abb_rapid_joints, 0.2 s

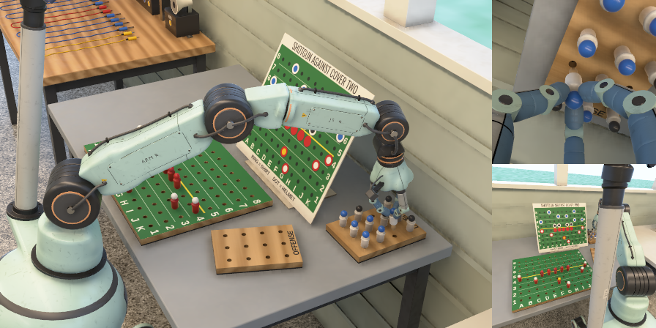R joints 22 46 46 7 68 -108, 643 -246 97, 18 -3 -98, 9 100 -1, 10, tips 0 -13 145, 11 7 145, -11 6 145. Torso joints 162. Base. Camera -284 -1264 1092, 39 74 -55, 89 -46 1
MoveAbsJ [21.8,46.3,45.8,6.8,67.5,-107.9], vmax, fine, tool0;
g_MoveTo 9.6;
Set_thumb [0.0,-13.0,145.0];
Set_index [11.3,6.5,145.1];
Set_middle [-10.7,6.4,145.2];
Set_torso [162.4];
Set_base [0.0,0.0,0.0];

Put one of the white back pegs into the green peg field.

MoveAbsJ [22.9,38.0,56.7,7.3,65.9,-108.5], vmax, fine, tool0;
g_MoveTo 0.0;
Set_thumb [0.0,4.8,134.7];
Set_index [-10.6,-5.7,130.1];
Set_middle [11.4,-7.1,129.7];
Set_base [-0.2,0.0,0.0];
